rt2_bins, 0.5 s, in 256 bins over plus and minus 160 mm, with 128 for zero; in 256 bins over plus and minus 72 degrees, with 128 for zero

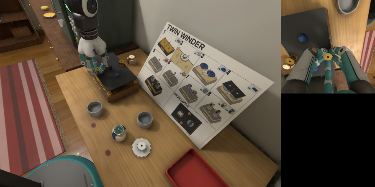R 463 265 101, 0 -1 -100, -56 83 0, 19, tips 0 -17 147, 17 -6 146, 10 13 146, -11 15 146, -18 -5 146. Camera 396 -240 505, 33 57 -76, 89 -45 5

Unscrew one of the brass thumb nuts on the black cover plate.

0 128 128 128 128 128 226 248 128 128 128 128 128 128 128 128 128 128 128 128 128 128 128
